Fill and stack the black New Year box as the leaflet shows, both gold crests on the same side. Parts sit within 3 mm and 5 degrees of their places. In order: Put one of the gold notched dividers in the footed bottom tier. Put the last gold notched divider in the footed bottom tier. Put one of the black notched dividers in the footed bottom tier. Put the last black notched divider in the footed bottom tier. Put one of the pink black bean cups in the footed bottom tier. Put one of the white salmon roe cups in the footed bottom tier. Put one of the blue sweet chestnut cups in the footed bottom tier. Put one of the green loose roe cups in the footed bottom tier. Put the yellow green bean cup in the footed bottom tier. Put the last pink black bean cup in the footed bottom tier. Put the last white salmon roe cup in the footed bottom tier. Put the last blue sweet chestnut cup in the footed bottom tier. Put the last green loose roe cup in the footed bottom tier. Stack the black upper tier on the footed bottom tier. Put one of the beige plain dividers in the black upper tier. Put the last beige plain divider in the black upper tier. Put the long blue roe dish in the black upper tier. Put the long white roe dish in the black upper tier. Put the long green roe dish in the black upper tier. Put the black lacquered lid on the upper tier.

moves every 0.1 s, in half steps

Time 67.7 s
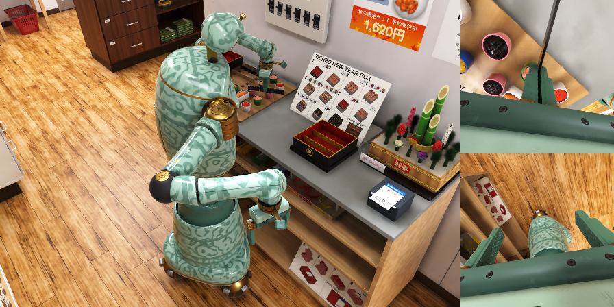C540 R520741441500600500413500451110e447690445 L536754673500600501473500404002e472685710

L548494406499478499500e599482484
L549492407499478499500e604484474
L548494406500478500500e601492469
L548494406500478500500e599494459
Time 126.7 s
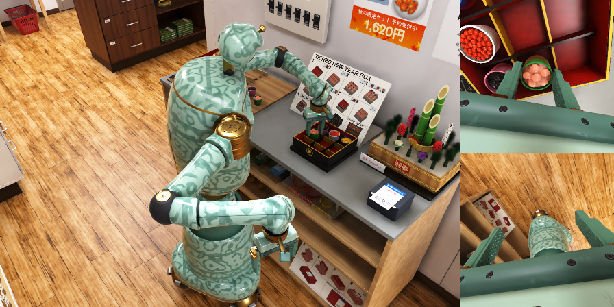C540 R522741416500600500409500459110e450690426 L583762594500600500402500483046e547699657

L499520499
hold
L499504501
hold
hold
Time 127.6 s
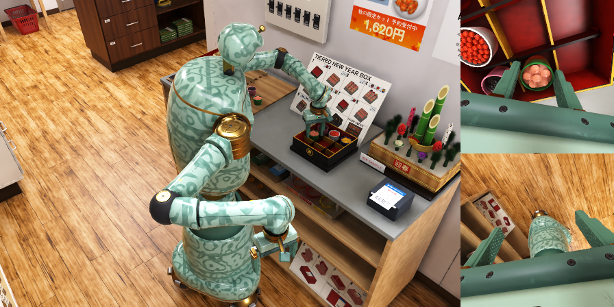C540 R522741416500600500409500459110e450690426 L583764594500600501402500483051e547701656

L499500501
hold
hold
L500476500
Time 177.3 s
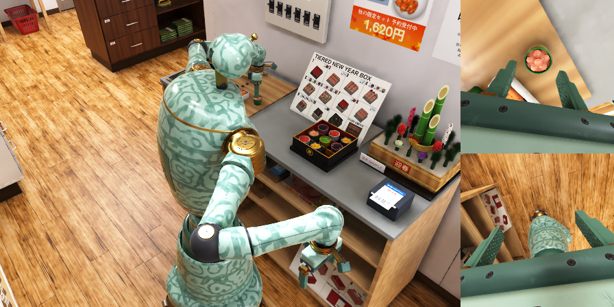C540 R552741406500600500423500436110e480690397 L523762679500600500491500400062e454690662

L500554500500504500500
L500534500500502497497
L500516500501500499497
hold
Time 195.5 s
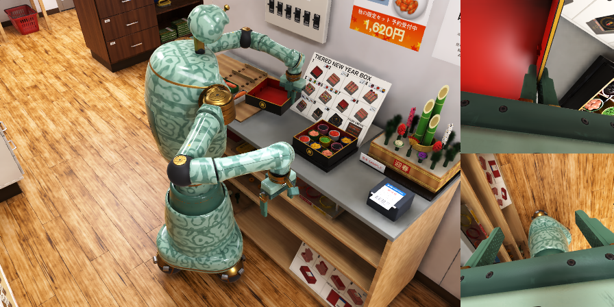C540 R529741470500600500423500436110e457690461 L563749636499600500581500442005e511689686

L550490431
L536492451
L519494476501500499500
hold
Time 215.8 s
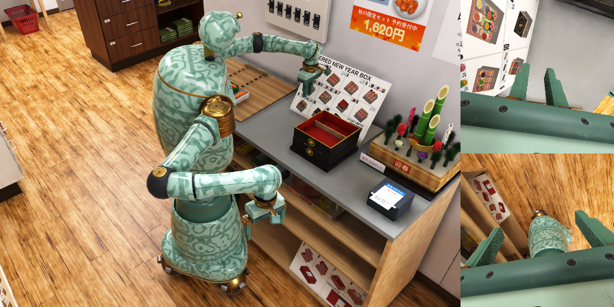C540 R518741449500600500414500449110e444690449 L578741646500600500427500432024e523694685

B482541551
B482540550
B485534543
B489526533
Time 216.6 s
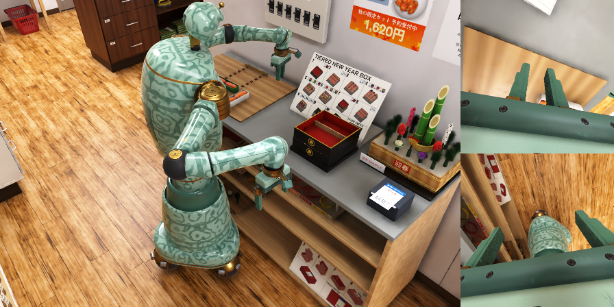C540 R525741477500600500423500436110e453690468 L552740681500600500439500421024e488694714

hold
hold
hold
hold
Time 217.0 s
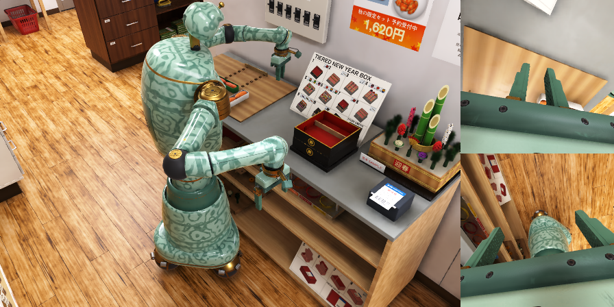C540 R525741477500600500423500436110e453690468 L552740681500600500439500421024e488694714

L488500525500502500503
L477502554500502500506
L467504580500504500500
L461506594500506500503
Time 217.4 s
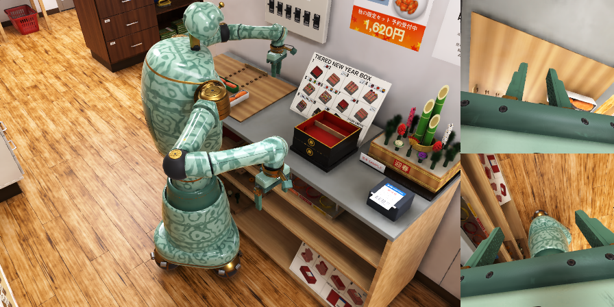C540 R525741477500600500423500436110e453690468 L547741694500600500437500422033e482695719

L458506603
L458506603500504500503
L458506603500506500500
L458506603500506500503
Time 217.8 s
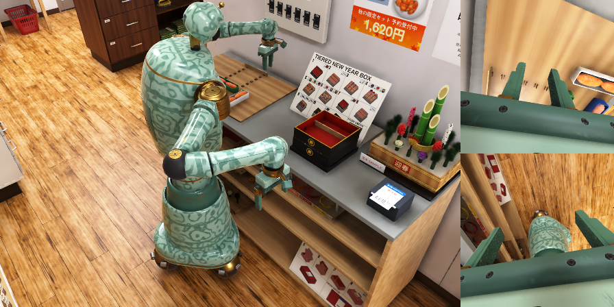C540 R525741477500600500423500436110e453690468 L538743717500600499434500425039e468696727

L456506604501504501500
L459506601501504501503
L458506603503506500500
L458504603501506499503
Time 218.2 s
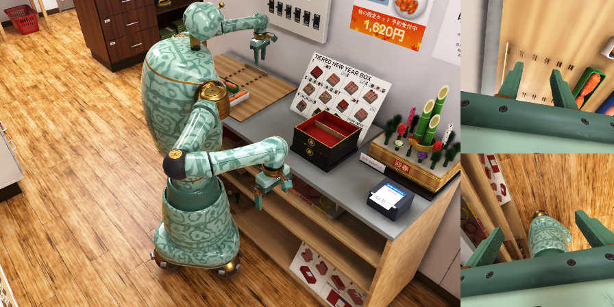C540 R525741477500600500423500436110e453690468 L529744739500600500431500428045e458696730

L456504604500504500500
L459504604501504499503
L459506604503504500500
L461506600503504500500
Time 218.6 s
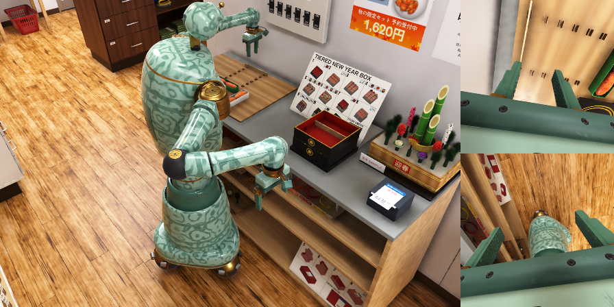C540 R525741477500600500423500436110e453690468 L519745762500600499429499430048e454696731

L468504582501504499500
L477502559
L487500532503502500500
L497500511503500500503
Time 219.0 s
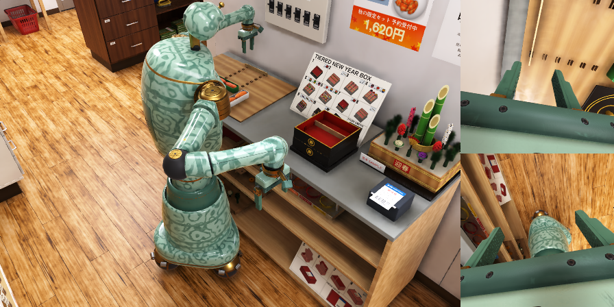C540 R525741477500600500423500436110e453690468 L515746773500600500427500432048e456696731

hold
hold
hold
hold
L506520494503500497489
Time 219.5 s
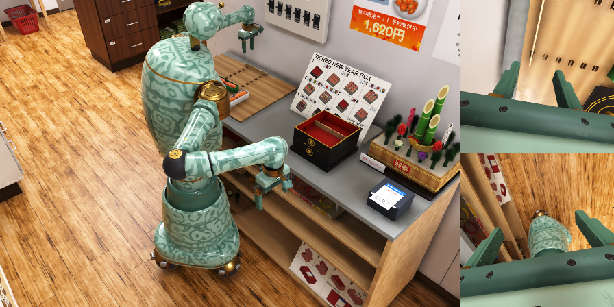C540 R525741477500600500423500436110e453690468 L515746773500600500427500431051e456696731

L513546490506500494473
L518570490509500492500
L520582489509500492497
L517582492506500492500
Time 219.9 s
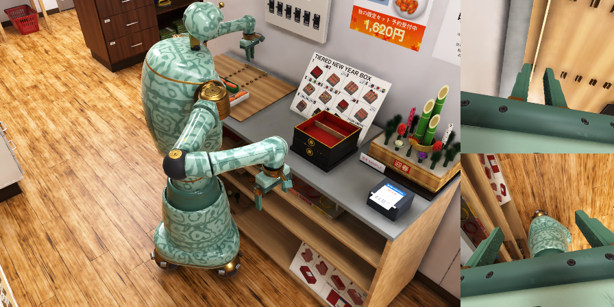C540 R525741477500600500423500436110e453690468 L519760770505600505428507431021e454702730

L511570497
L506550500503500497500
L501532501
L500516500
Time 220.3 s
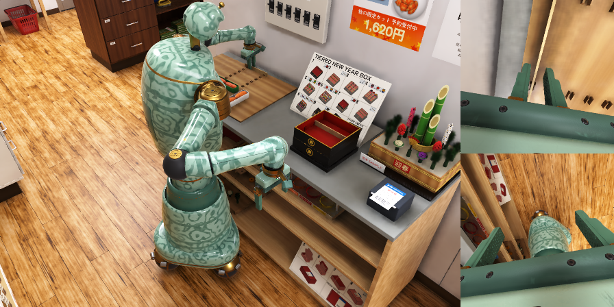C540 R525741477500600500423500436110e453690468 L520772770508599507428510432021e455707728

hold
hold
L500498500500500500479
hold
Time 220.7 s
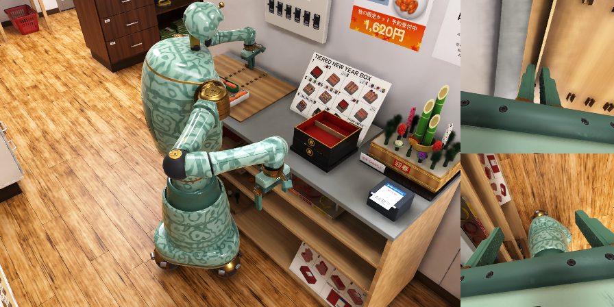C540 R525741477500600500423500436110e453690468 L520773770508599507428511432009e455707728

hold
hold
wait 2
L499472496
L499444487
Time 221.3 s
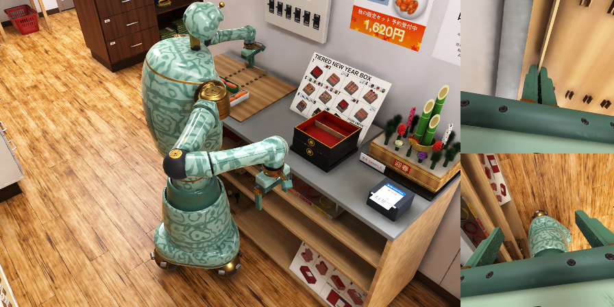C540 R525741477500600500423500436110e453690468 L520769770508599508428511432002e455706729

L503432460499500501500
L511436431497498503500
L519452411497498503500
L525470400497498503500
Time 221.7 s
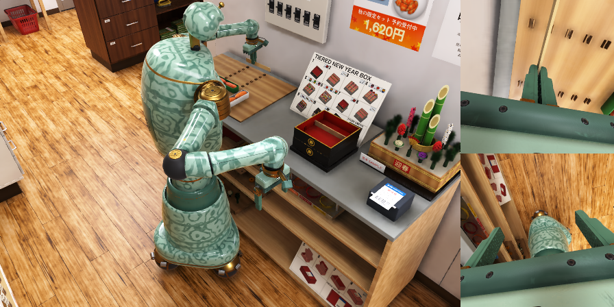C540 R525741477500600500423500436110e453690468 L523758757507599507429510431002e450702731

L528478391497496503500
L528478391494496503500
L527478393494496503500
L528478391
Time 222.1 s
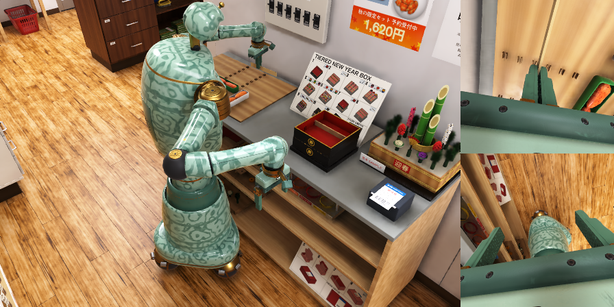C540 R525741477500600500423500436110e453690468 L530752732505600506431508428002e453701730

L528478391497498503500
L529478390497496503500
L529478393497496503500
L528478391497496503500
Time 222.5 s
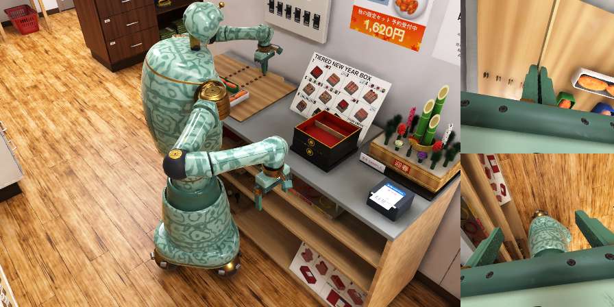C540 R525741477500600500423500436110e453690468 L536747708504600504433506426002e464700727

L528478394497496503500
L528478394497498503500
L528478394497498503500
L527478396496496501500
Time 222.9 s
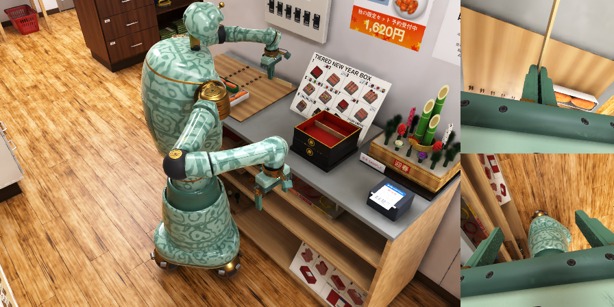C540 R525741477500600500423500436110e453690468 L542743688502600503434504425002e478697721

L528478394496496501500
L527478396499496501500
L528478394499496501500
L526478401
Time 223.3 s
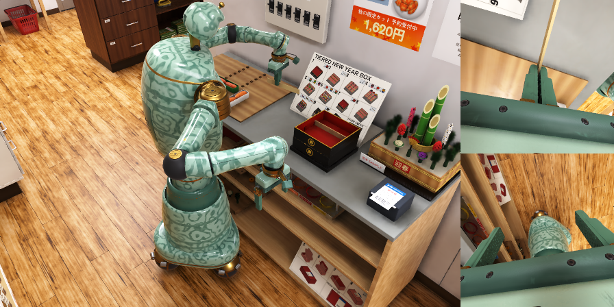C540 R525741477500600500423500436110e453690468 L549738662500600502437501423002e493692710

L522482417497498500500
L515486438497498500500
L507492468
hold
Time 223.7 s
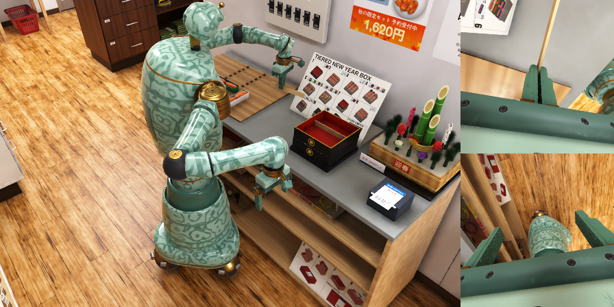C540 R525741477500600500423500436110e453690468 L551736651500600501438500422002e501689702

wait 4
L499500501
hold
hold
hold
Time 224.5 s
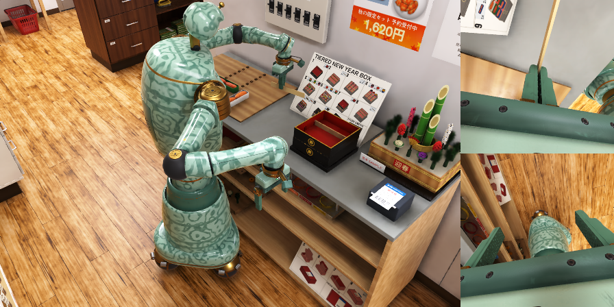C540 R525741477500600500423500436110e453690468 L551736651500600500437500422002e500689702

B500499501
B500494501
B500487502
B500480503
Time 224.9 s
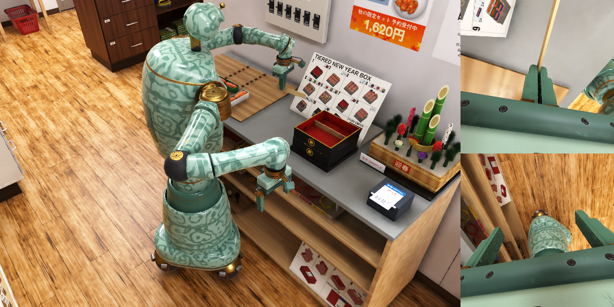C540 R527741474500600500423500436110e455690465 L552736648500600500438500422002e501689699

B500473503
B501467504
L500498500 B501461505
B501458505
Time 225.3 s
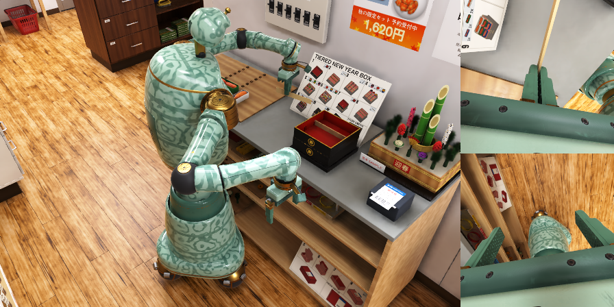C540 R533741463500600500424500435110e461690453 L557736637500600500439500421002e505689687

B501453506
B501450507
B501449507
B501447507
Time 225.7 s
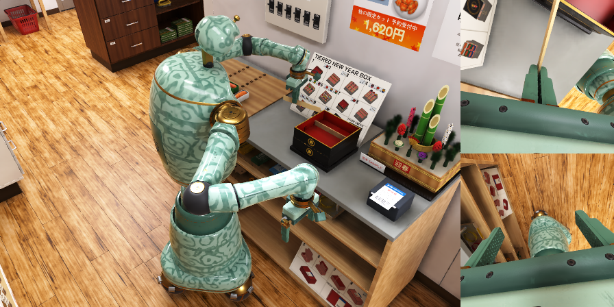C540 R545741442500600500426500433110e472690433 L564736617500600500440500420002e511689669

B501447507
B501448507
B501449507
B501453506
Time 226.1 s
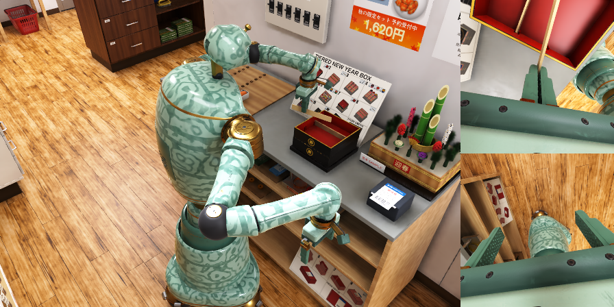C540 R556741424500600500427500432110e484690413 L572736599500600500442500418002e517689649

B501457505
B500462505
B500467504
B501472503
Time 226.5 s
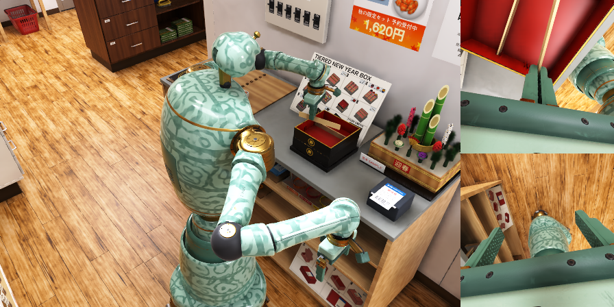C540 R564741410500600500428500431110e492690398 L578736586500600500443500418002e522689634

B501479503
B500486502
B500493501
hold
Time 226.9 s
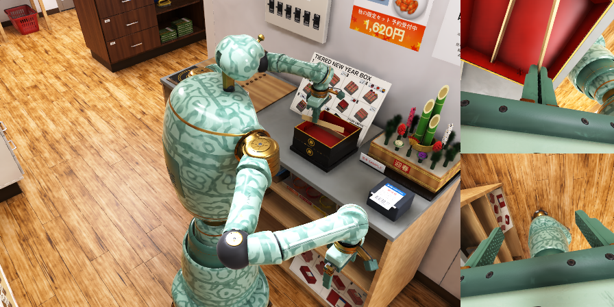C540 R567741406500600500428500430110e496690392 L579736582500600500444500417002e525689629

hold
L506522503
L510542504
L510544504500504500500
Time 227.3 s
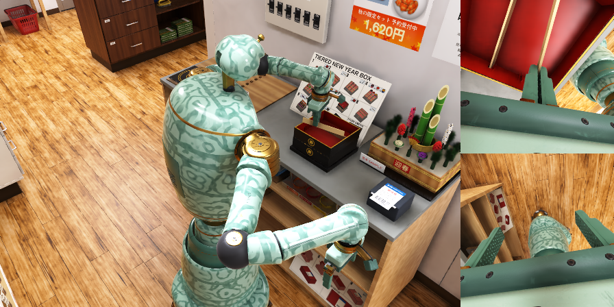C540 R567741406500600500428500430110e496690392 L581740582500600500444500417002e525692628

L506534503499510499500
L503524506499522499500
L504516507500530500500
L506512506500530500500
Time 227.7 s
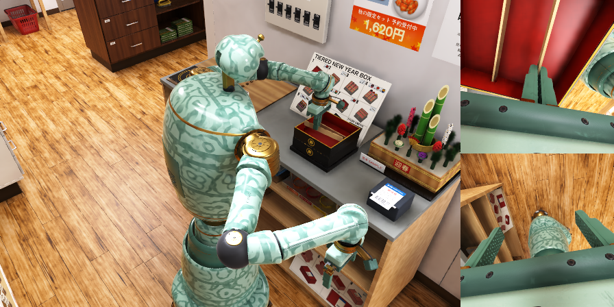C540 R567741406500600500428500430110e496690392 L582747584500600500430499429002e524698627

L504514504501526499500
L501520504501514499500
L499530501
L500534500
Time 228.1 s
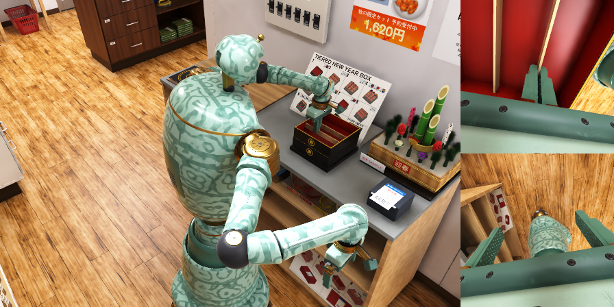C540 R567741406500600500428500430110e496690392 L582751584500600500424500435002e524702627

L500532500
L500518500
hold
hold
hold
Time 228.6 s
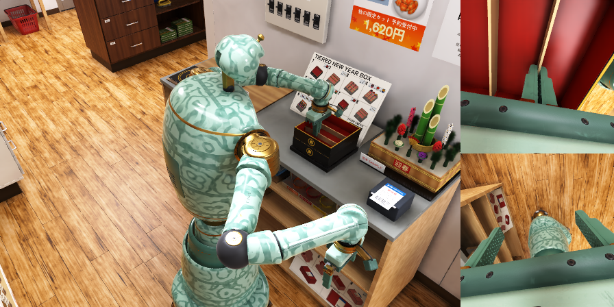C540 R567741406500600500428500430110e496690392 L583755584500600500424500435002e524704626

L500504500499500501514
hold
hold
hold
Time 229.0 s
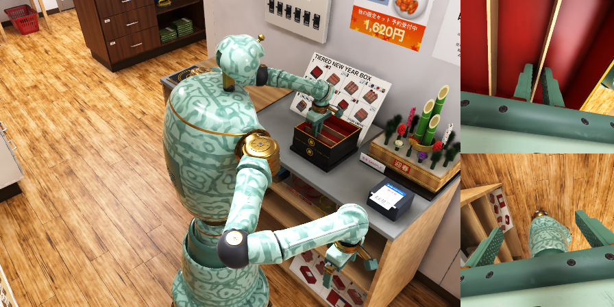C540 R567741406500600500428500430110e496690392 L583756584499600500424499435016e524705626

L497498500
hold
hold
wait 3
L500498497
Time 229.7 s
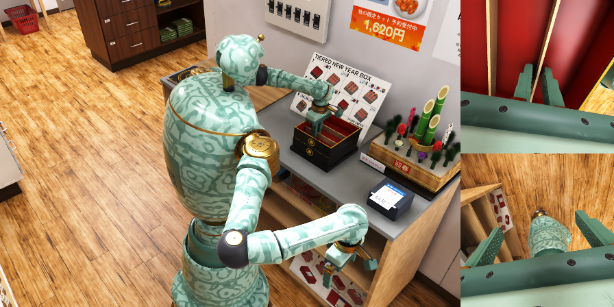C540 R567741406500600500428500430110e496690392 L582756584500600500424500435016e523705626

hold
hold
hold
L500474500
L499444501
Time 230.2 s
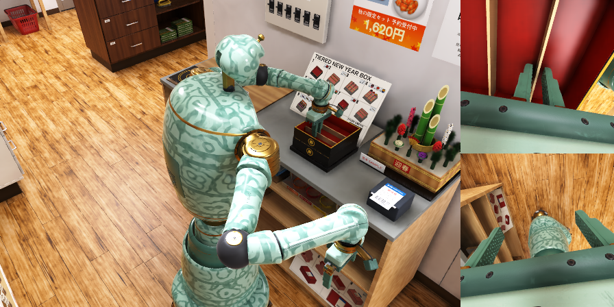C540 R567741406500600500428500430110e496690392 L583754584500600500424500435016e524703626

L497420503e504452510
L491408508500500500503e500444514
L469424531
L444450555500500500504
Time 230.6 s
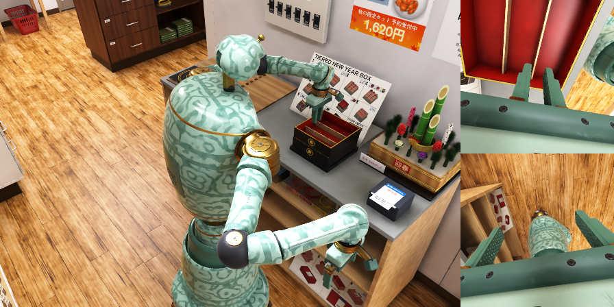C540 R567741406500600500428500430110e496690392 L580736587500600500424500435019e523692631

L429482567
L423500573501500501503
L421510574
L421510574500498503504e410512551
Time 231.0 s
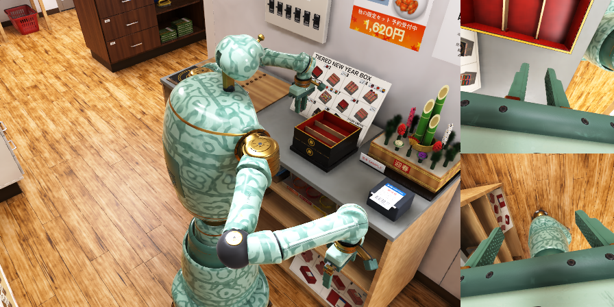C540 R567741407500600500428500430110e496690392 L566734600501600500424501435026e506691644

L420510576
L421512577499500501503
L421512574
L421510574501498501504
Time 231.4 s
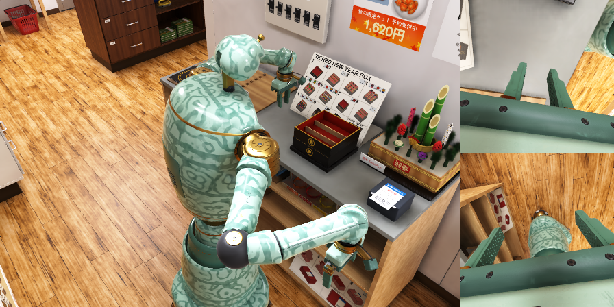C540 R567741406500600500428500430110e496690392 L547737618501600500424500435033e484693653

L421510574501498501500
L421510577500500503503
L423510576
L423510573500498500504
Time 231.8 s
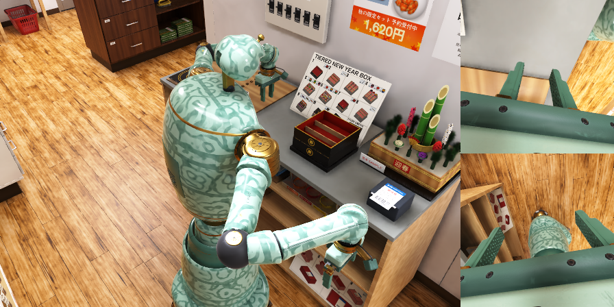C540 R567741406500600500428500430110e496690392 L531739635500600500425500434040e461691655

L423510573
L423510576501500501503
L423508576
L424508574500498500504
